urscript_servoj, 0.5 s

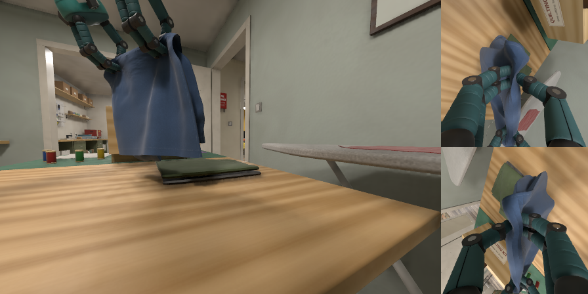R joints 165 33 -94 79 -74 109 117, 503 -7 291, 37 -39 -84, -59 60 -54, 3, tips 0 -10 143, 12 10 145, -12 10 145. L joints 153 69 -93 83 -62 70 2, 620 107 292, 39 -40 -83, 58 -60 55, 3, tips 0 9 143, 12 -11 145, -12 -10 144. Torso joints 322. Base. Camera 175 -27 110, 95 -30 -6, -30 -95 0
servoj([2.8836, 0.5821, -1.6396, 1.3800, -1.2852, 1.8954, 2.0500]) # right
rq_move(249) # right
set_thumb([0.000, -0.010, 0.143]) # right
set_index([0.012, 0.010, 0.145]) # right
set_middle([-0.012, 0.010, 0.145]) # right
servoj([2.6781, 1.1958, -1.6269, 1.4548, -1.0762, 1.2256, 0.0423]) # left
rq_move(250) # left
set_thumb([0.000, 0.009, 0.143]) # left
set_index([0.012, -0.011, 0.145]) # left
set_middle([-0.012, -0.010, 0.144]) # left
set_torso([0.322])
set_base([0.000, 0.000, 0.0000])

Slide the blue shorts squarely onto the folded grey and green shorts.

servoj([2.8222, 0.7639, -1.6455, 1.4514, -1.4634, 1.7559, 1.7029]) # right
rq_move(255) # right
set_thumb([0.000, 0.012, 0.130]) # right
set_index([0.012, -0.007, 0.137]) # right
set_middle([-0.012, -0.007, 0.136]) # right
servoj([2.6947, 1.0742, -1.6468, 1.3893, -1.2368, 1.1880, 0.3694]) # left
rq_move(255) # left
set_thumb([0.000, -0.012, 0.131]) # left
set_index([0.012, 0.007, 0.136]) # left
set_middle([-0.012, 0.007, 0.136]) # left
